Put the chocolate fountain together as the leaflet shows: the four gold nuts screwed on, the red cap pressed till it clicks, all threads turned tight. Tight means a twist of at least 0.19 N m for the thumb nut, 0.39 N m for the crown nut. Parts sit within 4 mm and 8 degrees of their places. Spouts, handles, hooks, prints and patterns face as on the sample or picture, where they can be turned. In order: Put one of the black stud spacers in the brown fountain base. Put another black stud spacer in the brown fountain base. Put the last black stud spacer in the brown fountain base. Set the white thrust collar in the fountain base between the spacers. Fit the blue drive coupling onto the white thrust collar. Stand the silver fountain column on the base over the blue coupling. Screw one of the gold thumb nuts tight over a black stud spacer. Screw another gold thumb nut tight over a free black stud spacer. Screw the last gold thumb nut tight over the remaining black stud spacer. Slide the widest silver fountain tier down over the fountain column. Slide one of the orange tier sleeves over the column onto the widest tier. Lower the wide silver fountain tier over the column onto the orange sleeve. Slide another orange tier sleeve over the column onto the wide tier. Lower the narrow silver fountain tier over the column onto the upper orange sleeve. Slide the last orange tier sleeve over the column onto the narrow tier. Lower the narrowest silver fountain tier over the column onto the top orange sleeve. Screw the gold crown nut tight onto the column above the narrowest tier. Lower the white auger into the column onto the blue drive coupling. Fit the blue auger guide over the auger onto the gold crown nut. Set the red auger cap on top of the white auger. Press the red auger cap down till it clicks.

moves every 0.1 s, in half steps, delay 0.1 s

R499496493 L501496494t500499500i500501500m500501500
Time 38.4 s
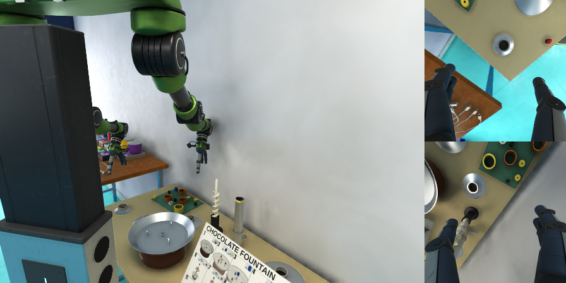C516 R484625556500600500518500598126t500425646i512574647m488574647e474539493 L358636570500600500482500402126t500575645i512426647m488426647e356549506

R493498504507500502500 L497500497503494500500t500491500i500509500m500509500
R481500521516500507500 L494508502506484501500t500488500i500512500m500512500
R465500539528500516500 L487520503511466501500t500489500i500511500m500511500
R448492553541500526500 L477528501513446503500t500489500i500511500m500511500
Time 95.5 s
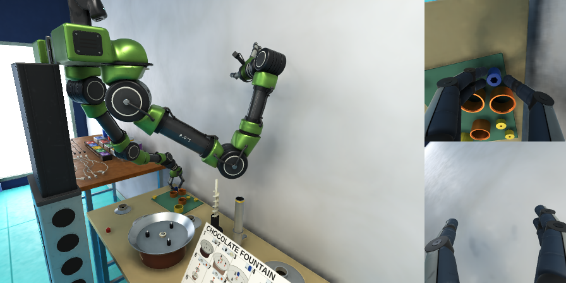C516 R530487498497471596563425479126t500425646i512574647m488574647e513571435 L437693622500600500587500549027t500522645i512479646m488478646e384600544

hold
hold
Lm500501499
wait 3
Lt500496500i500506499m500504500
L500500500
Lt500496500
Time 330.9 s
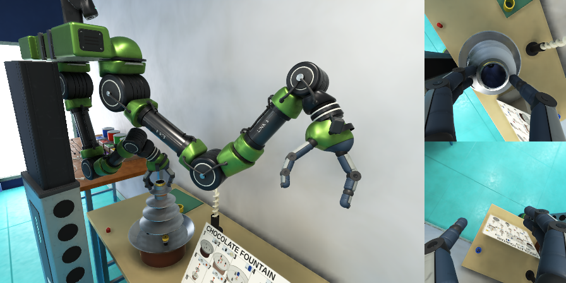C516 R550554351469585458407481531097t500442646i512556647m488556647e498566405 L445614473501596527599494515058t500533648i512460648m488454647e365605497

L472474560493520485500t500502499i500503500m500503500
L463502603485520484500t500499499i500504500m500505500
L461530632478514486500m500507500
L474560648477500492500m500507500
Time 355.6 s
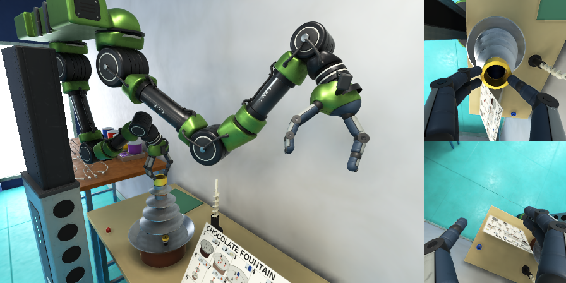C516 R550535350469585458407481531097t500442646i512556647m488556647e498547405 L443603475500600500570500572043t500530645i512470646m488470646e364587501

L493520502500618500500t500504501
L495510502499634502500t500504502i500501500
L496498501499634502500t500504502
L498492499499574502500t500504502
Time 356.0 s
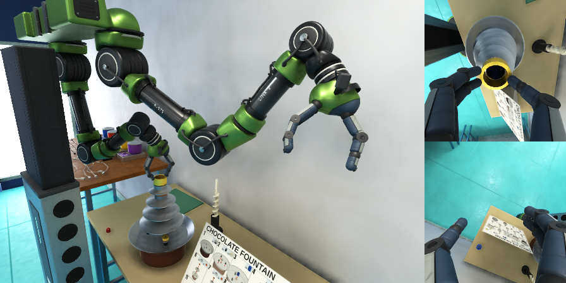C516 R549535351469585458407481531097t500442646i512556647m488556647e498547405 L443603475501600501591499541043t500530644i512469646m488470646e359589505

L501490498498494499500t500504502
L499492497498424499500t500503502
L497494497498386499500t500501501
L496498499500370500500t500498499
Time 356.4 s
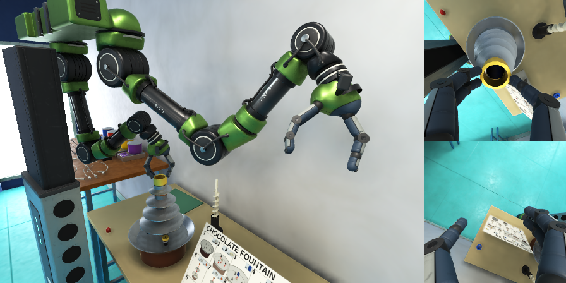C516 R550535351469585458407481531097t500442646i512556647m488556647e498547405 L443603475500600500599500516047t500534646i512470646m488470646e358589505

L498504499501370498500
L498514499501430498500t500498499
L500522500501510498500
L497522501500580500500
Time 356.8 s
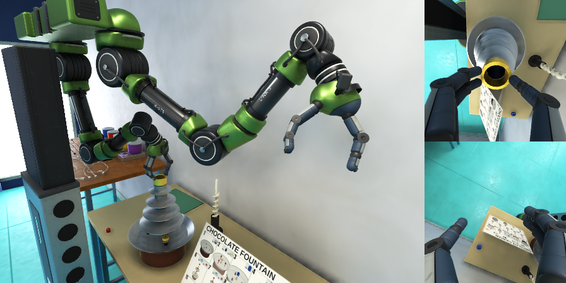C516 R549535350469585458407481531097t500442646i512556647m488556647e498547405 L443603475499600500573501569045t500532645i512470646m488470646e364587501

L496518501500618500500
L493506502500632500500
L496488501500632500500t500496500
L498476499499572497500t500494500
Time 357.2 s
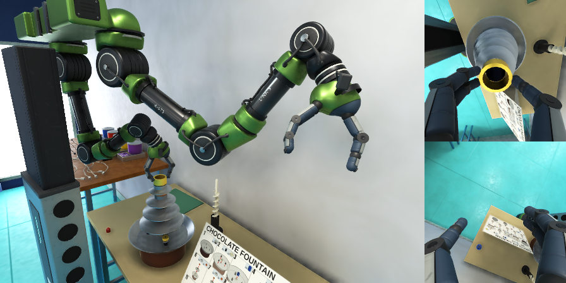C516 R549535351469585458407481531097t500442646i512556647m488556647e498547405 L443605475499600500595501532050t500536646i512468647m488468647e358589505

L499478497499494497500i500502500
L497484497499424497500t500493499
L497492497501386498500t500495499i500501500
L498500499501370498500t500499500
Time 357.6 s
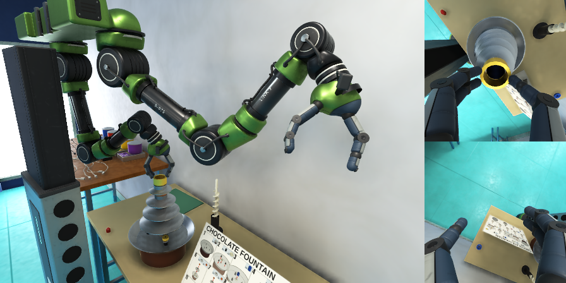C516 R550535351469585458407481531097t500442646i512556647m488556647e498547405 L443603475499600500599501516044t500531646i512470647m488469646e358589505

L498506499501370498500t500502500i500499500
L500514500501430498500
L498522499501510498500
L496524501502580501500t500503500
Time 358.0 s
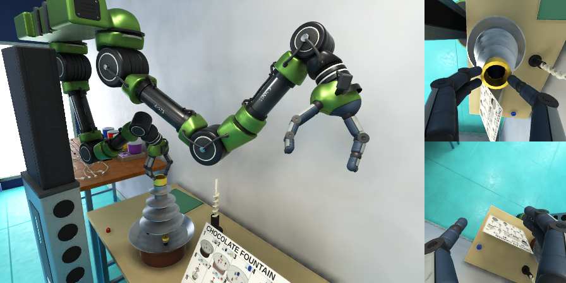C516 R550535350469585458407481531097t500442646i512556647m488556647e498547405 L443603475500600500570500572042t500529645i512470647m488470646e364587501

L493520502500618500500t500504501
L496510501499632502500t500505502
L497496501499636502500
L498492499499606502500t500505503
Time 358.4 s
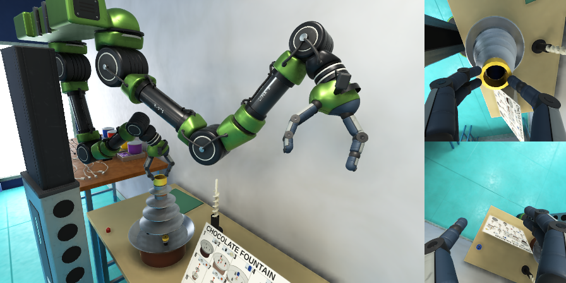C516 R549535351469585458407481531097t500442646i512556647m488556647e498547405 L443603475501600501595499532043t500530644i512469647m488470646e359589505

L500494500498568499500
L501494498498532499500
hold
Lt500498499
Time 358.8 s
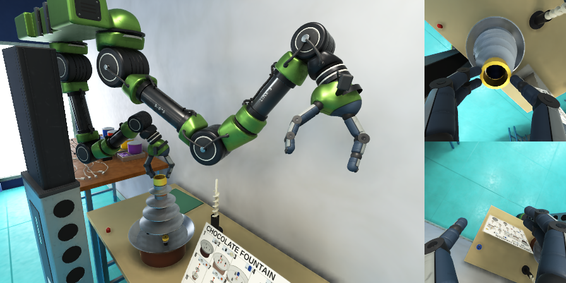C516 R550535351469585458407481531097t500442646i512556647m488556647e498547405 L443603475500600501599500487048t500535647i512469647m488470646e356589507

L496498501t500497499
L496500501500498500500
L496498501500468500500
L496498501500426500500
